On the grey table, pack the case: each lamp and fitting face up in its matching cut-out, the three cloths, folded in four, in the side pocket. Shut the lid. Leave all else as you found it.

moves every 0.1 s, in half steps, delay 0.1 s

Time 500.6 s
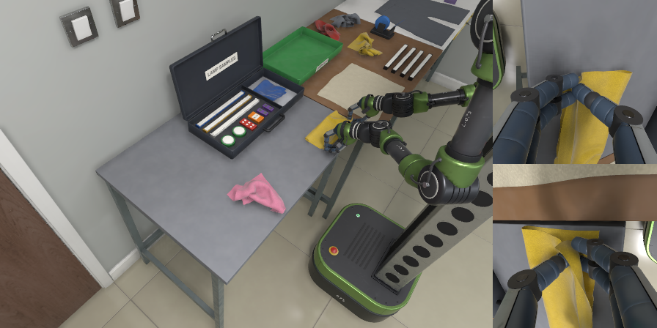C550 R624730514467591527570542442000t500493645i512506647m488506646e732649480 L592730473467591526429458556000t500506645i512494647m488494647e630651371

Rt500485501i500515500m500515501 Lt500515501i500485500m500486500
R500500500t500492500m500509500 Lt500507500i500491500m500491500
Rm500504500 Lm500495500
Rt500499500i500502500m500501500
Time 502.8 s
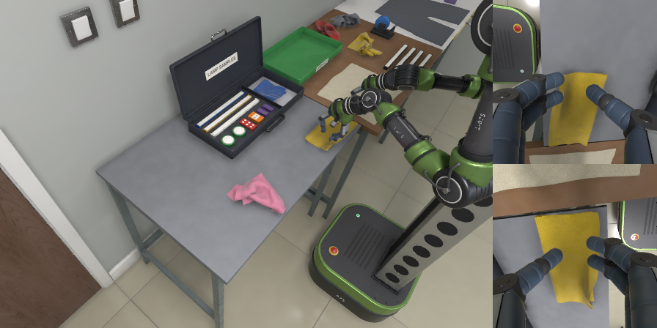C550 R623707512486598513572519434026t500478645i512521647m488521647e728650479 L584704466489599510422485561024t500521645i512480646m488480646e639651372

R493478504494502493500
hold
hold
hold
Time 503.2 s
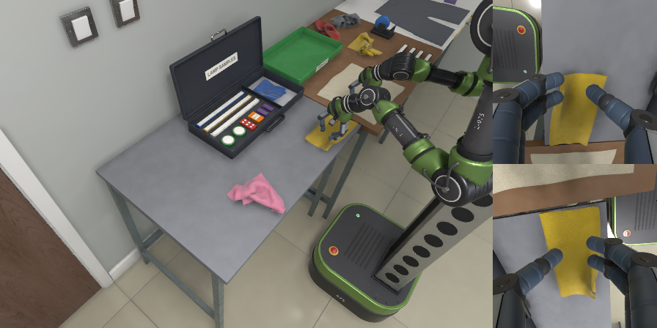C550 R622703513490599509572514432026t500478645i512521647m488521647e725651478 L584703466489599509422486561024t500521645i512480646m488480646e639651372

R497502497500506500500t500496500i500504500m500504500 L496498495
R493504496500512500500t500487500i500513500m500513500 L489496491500496500500
R485508492498522499500t500481500i500519500m500519500 L478492483499494498500
R480512489498530499500m500516500 L470490475499490496500
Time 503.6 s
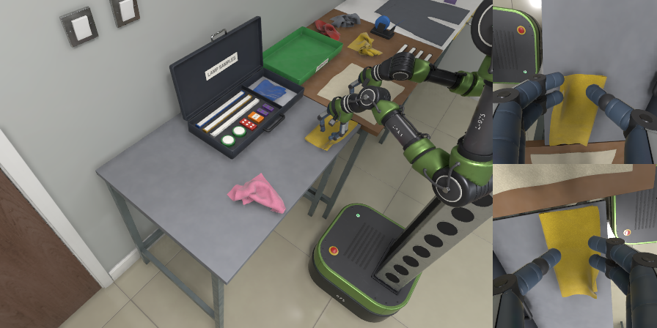C550 R621704513490599509569514429041t500470646i512528647m488528647e723652480 L583703465489599509422486560024t500521645i512480646m488480646e640651372

R477516486495538497500 L462488471499488496500
R477518484495542497500 L459488468497488497500
R475518485495544497500 L459486466497488497500
R475518485495544497500i500501500 L459486466497488497500
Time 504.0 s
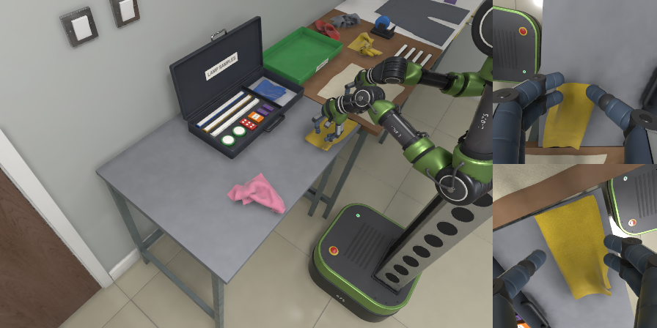C550 R617706510493599508552511415065t500458645i512540647m488540647e715654483 L577701460491599507417489555024t500521645i512480646m488480646e643651375

R474518483495544497500 L459486466497486497500
R474518483495544497500 L459486466497486497500
R474518483495544497500 L457486467498486499500
R475518485495542497500 L457486467497486497500
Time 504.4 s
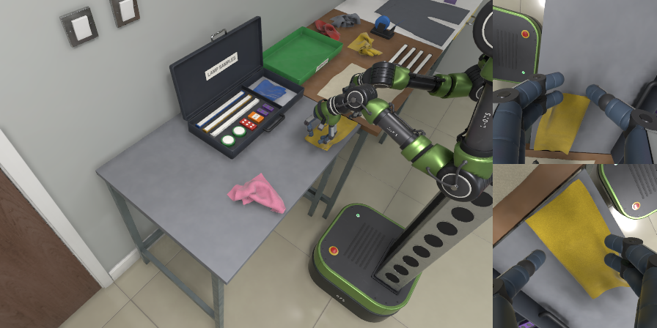C550 R613710508497600507527507404065t500458645i512541647m488541647e704655484 L569699455493600505413492549024t500521645i512480646m488480646e645652379

R475518485495542497500 L457486467497486497500
R475518486495544497500 L456486465497486497500
R477520486496544499500 L451486462497482497500
R480522487496544499500 L445484460499478498500
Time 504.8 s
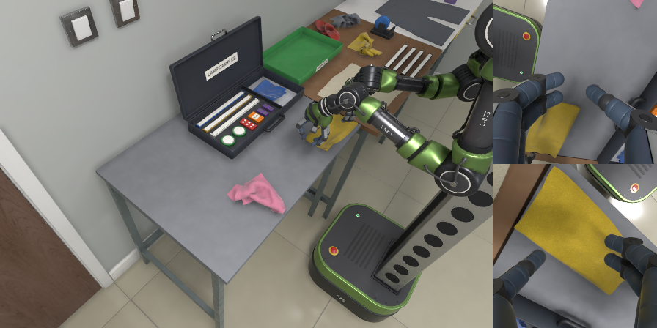C550 R608713505499600504502504400065t500458645i512541647m488541647e694655484 L561696449495600503409494541024t500521645i512480646m488480646e644653384

R483522486496544499500 L439482455499472496500
R484524488496544501500 L433482455499468496500
R486524487496544501500 L430480454499464496500
R486526489498544501500 L428480452498464499500
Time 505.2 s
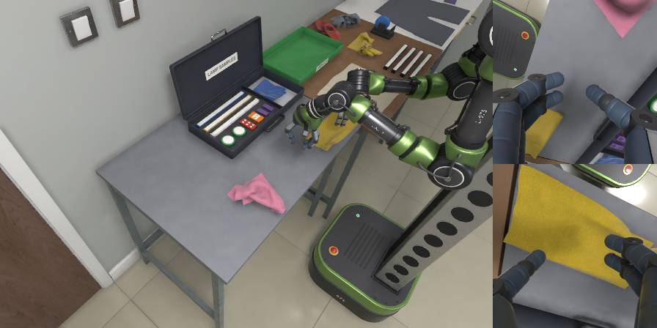C550 R605718503500600502475502403065t500458645i512541647m488541647e686655484 L550694441497600502403497525024t500521645i512480646m488480646e640654391

R486524489498544501500 L428480452498464499500
R486524489496544501500 L428482452498466499500
R487524491496542501500 L430482454499466496500
R489522491496538501500 L436482458499468496500
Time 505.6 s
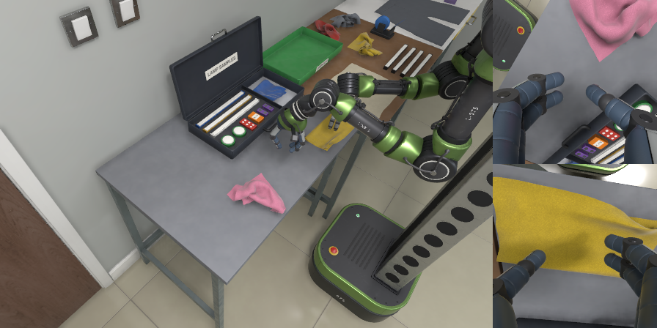C550 R602722501499600500451500413065t500458645i512541647m488541647e678653484 L537691433499600501400499504024t500521645i512480646m488480646e631655397

R492518494498530501500 L449484467499474498500
R494512495498522501500 L466488477498482501500
L483494486498490501500
hold
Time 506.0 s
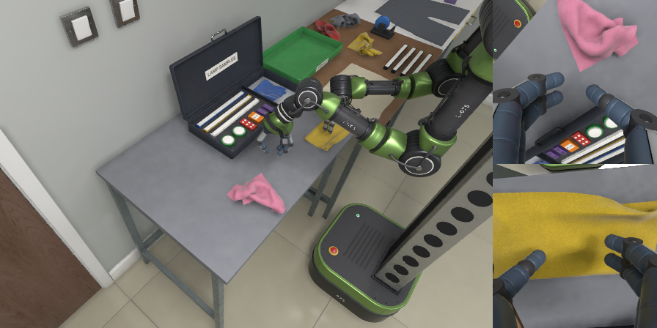C550 R600725500499600499436499423065t500458645i512541647m488541647e674653485 L529689428500600501401500489024t500521645i512480646m488480646e624655400

R502498499500502500500
L502498499
hold
R502500499
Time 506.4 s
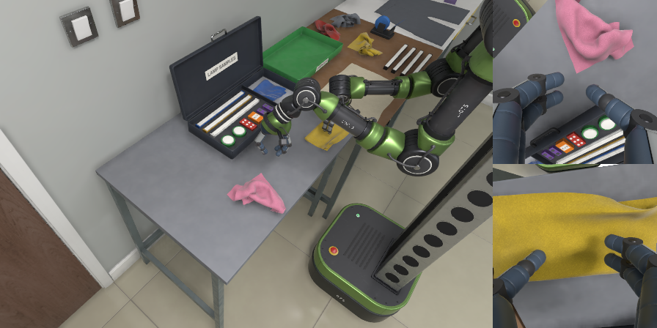C550 R600725500499600499435499424065t500458645i512541647m488541647e674652485 L528688427500600500401500488024t500521645i512480646m488480646e624655400

hold
hold
R504500499 L504498501
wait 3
R502502501 L502498501
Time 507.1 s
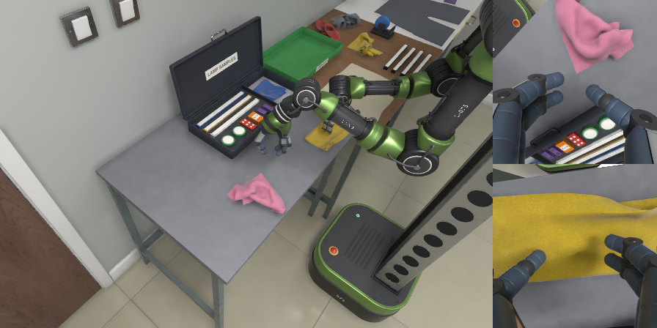C550 R600726500499600499435499424065t500458645i512541647m488541647e674652485 L528688427500600500401500488024t500521645i512480646m488480646e624655400

R504506501
R504514501
R502520501
R502522501
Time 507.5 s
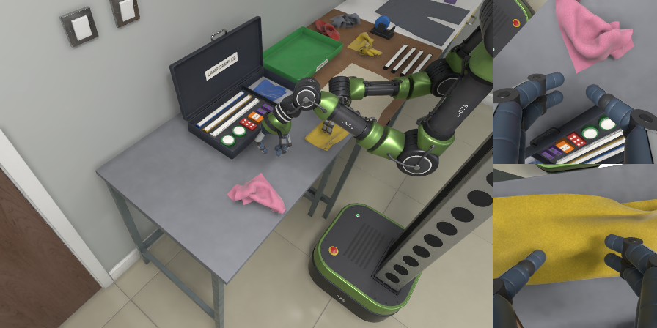C550 R600728500499600499435499424065t500458645i512541647m488541647e674652485 L528688428500600500401500488024t500521645i512480646m488480646e624655400

R502522501
R502518501
R502514501
R502510499
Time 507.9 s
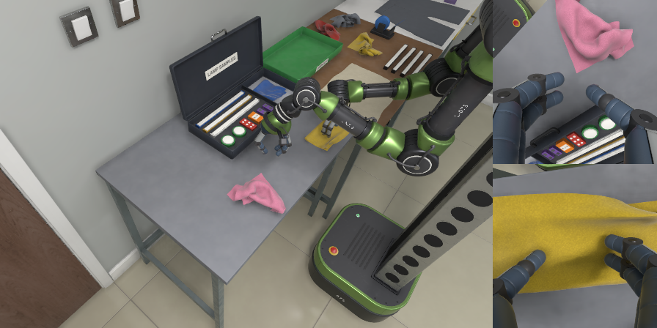C550 R600731500499600499435499424065t500458645i512541647m488541647e673652485 L528688428500600500401500488024t500521645i512480646m488480646e624655400

R502506499
hold
hold
R502504499498500501500t500504500i500496500m500496500
Rt500505500i500495500m500495500
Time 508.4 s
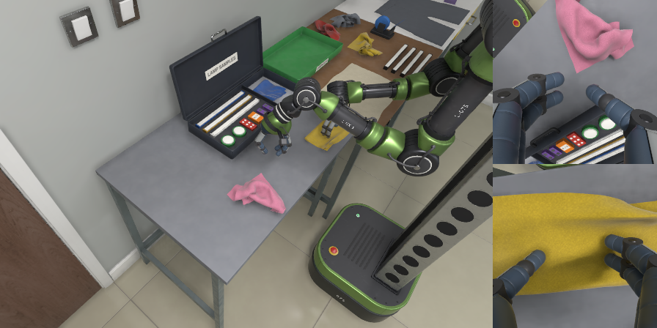C550 R600732500499600499435499424065t500458645i512540647m488541647e672652485 L528688428500600500401500488024t500521645i512480646m488480646e624655400

Rm500495500
Rt500505500i500495500m500495500
Rt500505500i500495500m500495500
R504504499499500502500i500495500m500495500
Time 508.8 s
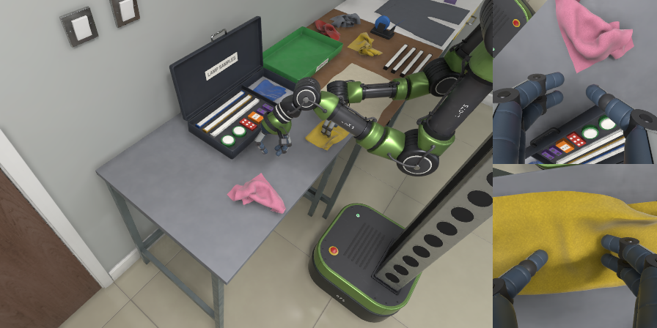C550 R600732500499600499435499424057t500462645i512536647m488536647e672652485 L528688428500600500401500488024t500521645i512480646m488480646e624655400

Rt500505500i500495500m500495500
Ri500495500m500495500
Rt500504501i500495500m500495500
R502504499496500501500t500504501i500495500m500495500
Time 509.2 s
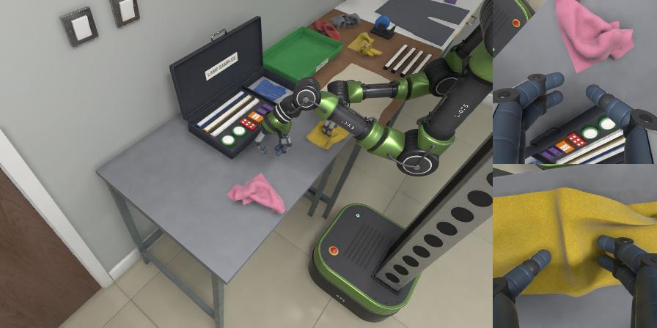C550 R600732500499600499435499424048t500466645i512530647m488530647e673652485 L528688428500600500401500488024t500521645i512480646m488480646e624655400

Rt500504501i500495500m500495500
R502504499t500505500i500495500m500495500
Rt500505500i500495500m500495500
R504504499497500503500t500505500i500495500m500495500
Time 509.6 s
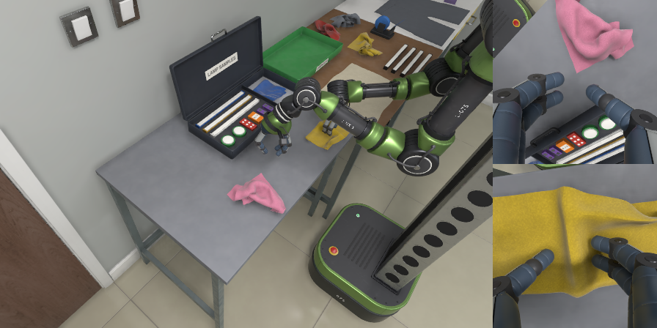C550 R600731500499600498435498424038t500469645i512525647m488525647e672652485 L528688428500600500401500488024t500521645i512480646m488480646e624655400

Rt500505500i500495500m500495500
Rt500505500i500495500m500495500
R504506499497498503500t500505500i500495500m500495500
Rt500504500i500495500m500495500
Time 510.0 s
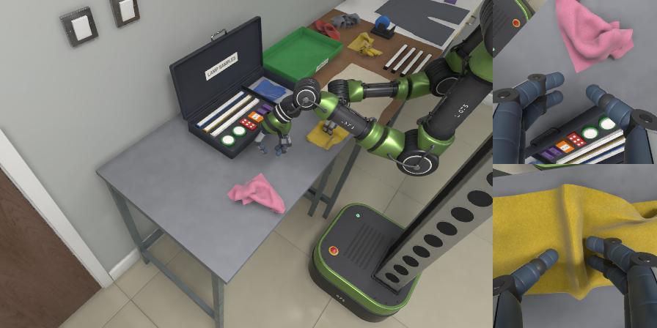C550 R600731500498600497435497424028t500474645i512519647m488519647e673652485 L528688428500600500401500488024t500521645i512480646m488480646e624655400

R502504499495500504500t500504500i500495500m500495500
Rt500504501i500495500m500495500
R502504499497500503500t500504501i500495500m500495500
Rt500504501i500494500m500495500
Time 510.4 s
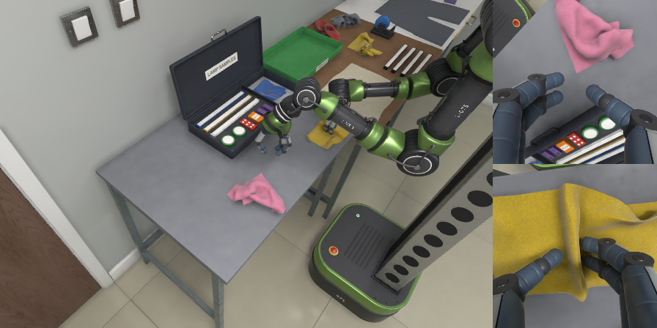C550 R600731500497600496435495424017t500479645i512513647m488513647e674653485 L528688428500600500401500488024t500521645i512480646m488480646e624655400

Rt500504500i500494500m500495500
Rt500504500i500494500m500494500
Rt500504501i500494500m500494500
Rt500504501i500494500m500494500
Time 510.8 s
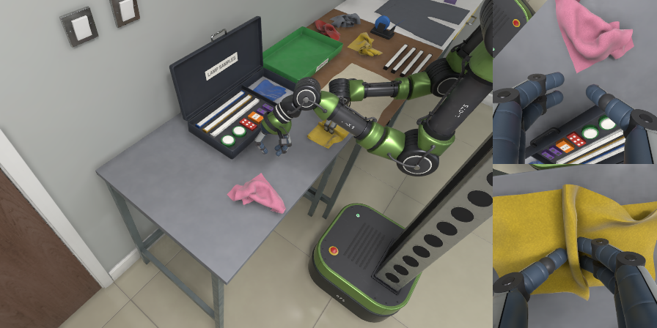C550 R600732500496600496435494424005t500485645i512507647m488508647e674653485 L528688428500600500401500488024t500521645i512480646m488480646e624655400

Rt500504501i500494500m500494500
Rt500505500i500495499m500495499
Rt500505498i500494497m500495497
Rt500510496i500491496m500491496
Rt500513494i500488494m500488494
Rm500488495
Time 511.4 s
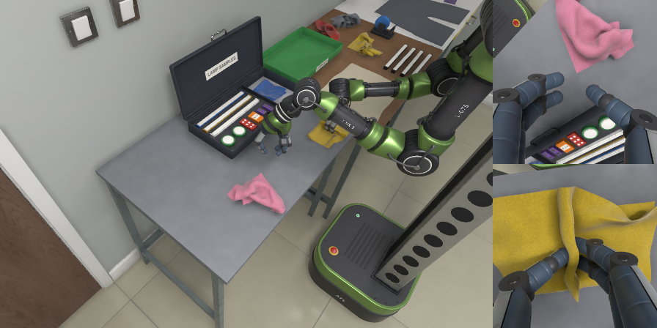C550 R600731500496600495435494424000t500488645i512504648m488504648e674653485 L528688428500600500401500488024t500521645i512480646m488480646e624655400

R504506501
hold
R504502501
R504496501500498500500
R504486501
R502470499500494500500
R502458499500492500500
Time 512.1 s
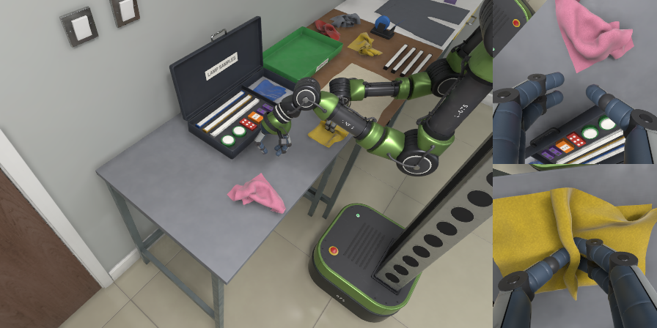C550 R600729500496600495436494423000t500488645i512503647m488504648e675653485 L528688428500600500401500488024t500521645i512480646m488480646e624655400

R502450499502490499500
R502448501502486499500
R501446504502480499500
R498446509504472499500
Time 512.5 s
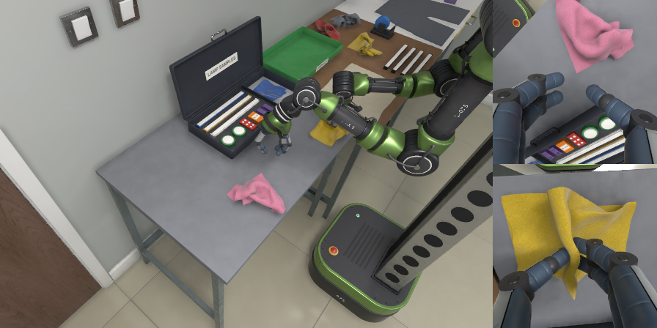C550 R600721501497600496443495418000t500488645i512503647m488504648e678653485 L528688428500600500401500488024t500521645i512480646m488480646e624655400

R497444511504464499500
R496444514506458498500
R498444513506456498500
R496446514506454498500
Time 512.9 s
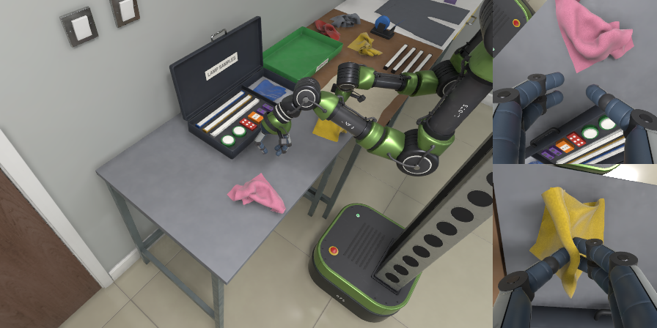C550 R599711503499600498463498407000t500488645i512503647m488504648e680654485 L528688428500600500401500488024t500521645i512480646m488480646e624655400

R494448516506454498500
R491454519506454498500
R490460522504454501500
R486466525505454503500
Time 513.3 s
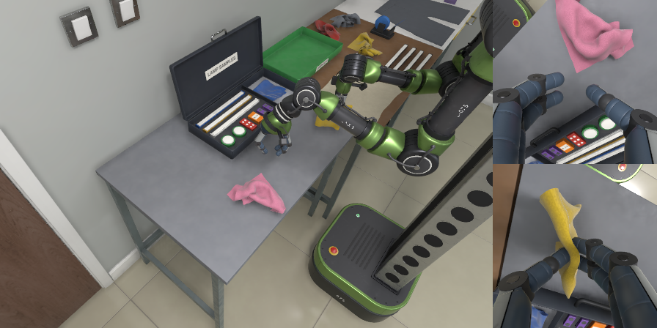C550 R598703506500600501490501400000t500488645i512503647m488504647e682654485 L528688428500600500401500488024t500521645i512480646m488480646e624655400

R486470525505454503500
R485470527505456503500
R485470527505456503500
R485470527505454503500
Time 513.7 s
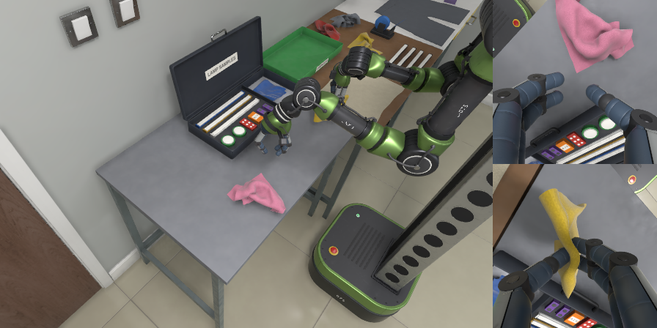C550 R595698510499600503514503401000t500488645i512503647m488504647e684654485 L528688428500600500401500488024t500521645i512480646m488480646e624655400

R486472525505454503500
R486470525505454503500
R485470525505454503500
R485470527505454503500
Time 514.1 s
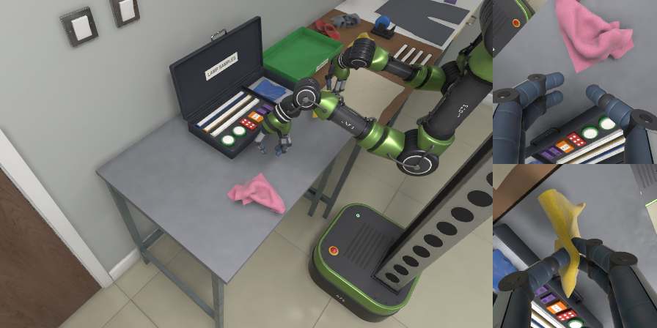C550 R592693515497600505544506410000t500488645i512503647m488504647e686655486 L528688428500600500401500488024t500521645i512480646m488480646e624655400

R485470527505454503500
R485472527506456505500
R486472525506458505500
R490476522503464503500
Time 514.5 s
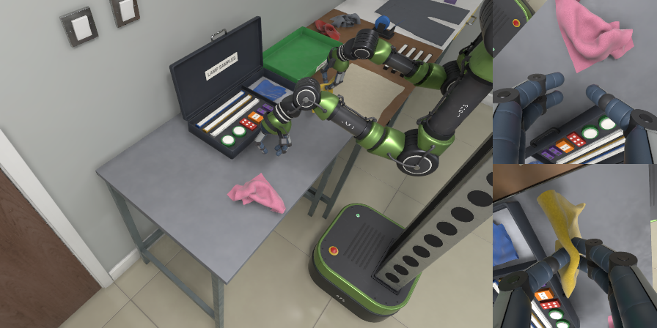C550 R589688520494600506566509426000t500488645i512503647m488504647e686655486 L528688428500600500401500488024t500521645i512480646m488480646e624655400

R492480517502472501500
R495486512502482501500
hold
R501498502501496502500
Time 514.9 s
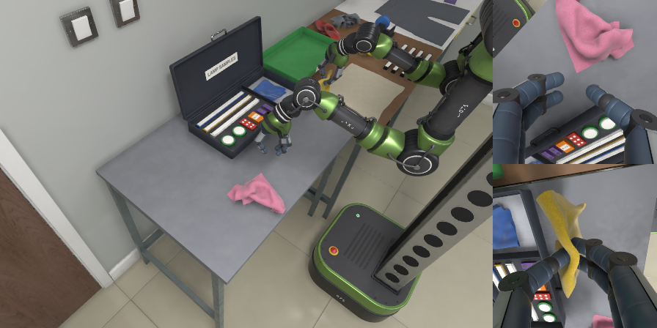C550 R587685522492599507575510435000t500488645i512503647m488504647e686655487 L528688428500600500401500488024t500521645i512480646m488480646e624655400

hold
hold
hold
hold
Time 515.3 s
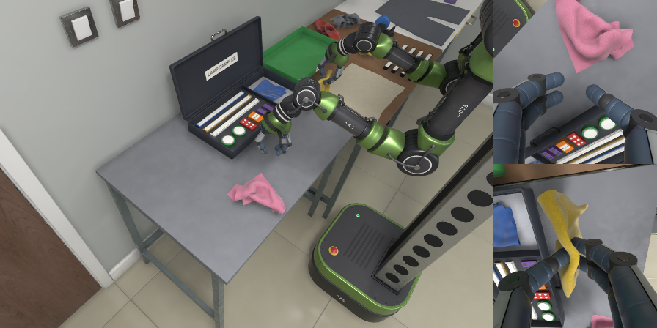C550 R587686522492599507576511436000t500488645i512503647m488504647e686655487 L528688428500600500401500488024t500521645i512480646m488480646e624655400

hold
hold
hold
hold
hold
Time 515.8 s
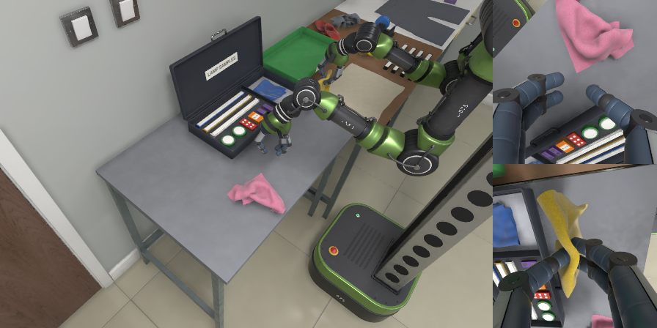C550 R587686522492599507576511436000t500488645i512503647m488504647e686655487 L528688428500600500401500488024t500521645i512480646m488480646e624655400

hold
hold
R502498499
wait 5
R504498499
Re496510501 L502496499e496508501
Re492516502 Le492516502
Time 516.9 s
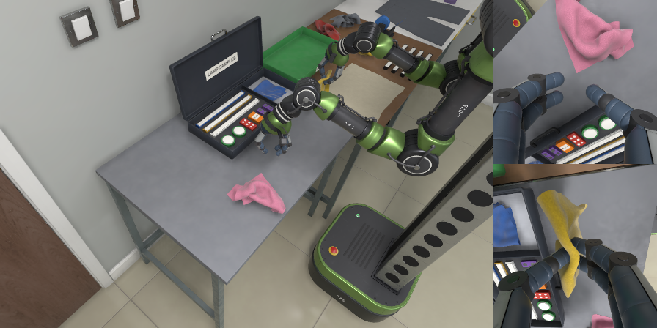C550 R587685522492599507576511436000t500488645i512503647m488504647e686655487 L528688428500600500401500488024t500521645i512480646m488480646e624656400

R502498499e488524503 Le490524503
R500496500500500500500e487528504 Le488530503
Re485534504 Le487534506
Re483538505 Le485540506
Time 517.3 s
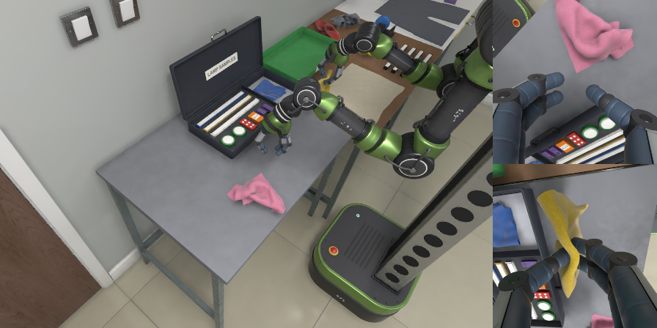C550 R587685522492599507576511436000t500488645i512503647m488504647e685660487 L528688428500600500401500488024t500521645i512480646m488480646e622660401

Re481542506 Le481542508
Re479544506 Le479546508
Re477546507 Le478548509
Re474548505 Le476548509
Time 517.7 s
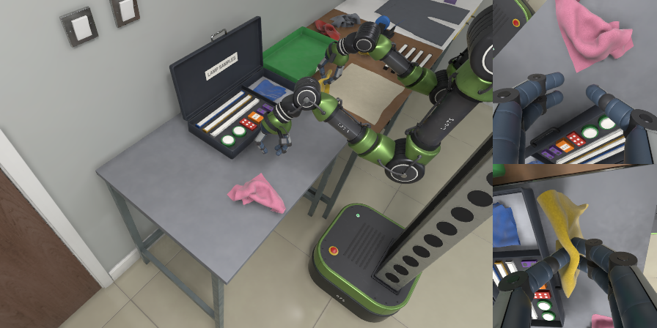C550 R587685522492599507576511436000t500488645i512503647m488504647e682667488 L528688428500600500401500488024t500521645i512480646m488480646e619668402

Re473546506 Le474548510
Re473546506 Le472548510
Re471546507 Le470548511
Re469546507 Le468548511
